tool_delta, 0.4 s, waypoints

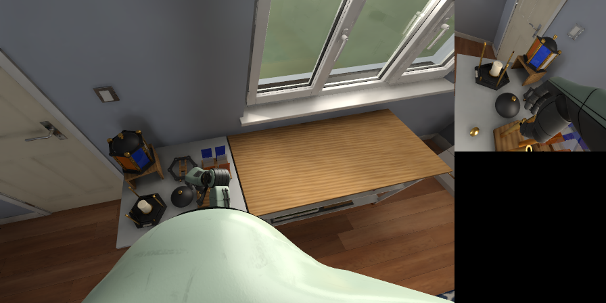R -145 832 363, -1 100 0, -79 -1 61, 30, tips 20 31 149, 31 81 150, 8 81 150, -13 48 80. Base. Camera 1787, 0 82 57, 100 0 0

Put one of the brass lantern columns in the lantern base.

R496496517501499500499t500500500m500500500r500500500
